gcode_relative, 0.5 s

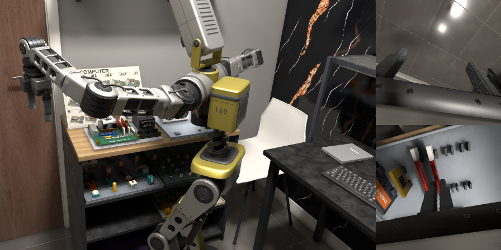R 233 -577 79, 0 0 -100, -77 63 0, 6. L 432 444 332, 0 0 -100, -92 38 0, 110. Base. Camera -401 1227 798, 34 -84 -41, -91 -40 7

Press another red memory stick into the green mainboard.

T1 G91 G1 X23.9 Y42.7 Z51.6 A-0.1 B0.0 C-8.1 S6.4
